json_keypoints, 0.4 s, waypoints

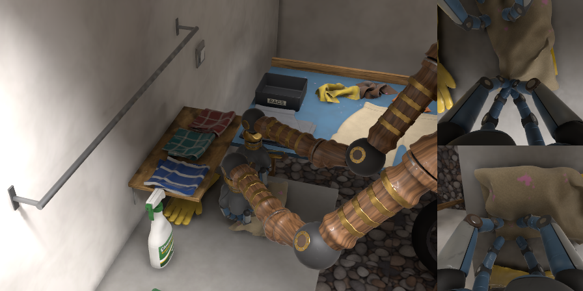R 655 -240 937, -1 0 -100, 62 79 -1, 47, tips 0 -33 179, 33 0 179, 0 33 179, -33 0 179. L 637 -54 958, -1 -28 -96, -78 -60 18, 0, tips 0 10 178, 13 0 178, 2 -6 176, -9 0 178. Base. Camera 279 1205 2206, 27 -76 -59, -95 -32 -1
{"right": {"points": [656.2, -239.4, 1056.6, 634.9, -265.8, 936.8, 676.0, -213.4, 936.5], "thumb": [0.0, -33.1, 178.9], "index": [32.9, -0.2, 179.1], "middle": [0.4, 33.1, 179.2], "ring": [-32.8, 0.0, 179.2]}, "left": {"points": [638.2, -21.4, 1073.0, 629.6, -60.4, 959.4, 645.2, -48.4, 955.8], "thumb": [0.0, 9.8, 178.4], "index": [13.2, -0.3, 178.2], "middle": [1.9, -6.2, 175.6], "ring": [-9.4, -0.4, 178.5]}, "base": [0.0, 0.0, 0.000]}

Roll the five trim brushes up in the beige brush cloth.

{"right": {"points": [657.9, -238.7, 1050.6, 636.9, -265.1, 930.8, 677.8, -212.8, 930.5], "thumb": [0.0, -33.0, 179.0], "index": [33.6, -0.8, 179.0], "middle": [0.4, 33.0, 179.3], "ring": [-33.3, 0.1, 179.1]}, "left": {"points": [637.9, -20.9, 1072.8, 629.3, -59.9, 959.2, 644.9, -47.9, 955.6], "thumb": [0.0, -13.5, 162.3], "index": [-20.4, 0.0, 153.1], "middle": [-0.2, 21.1, 154.3], "ring": [23.8, 0.3, 153.0]}, "base": [0.0, 0.1, 0.000]}
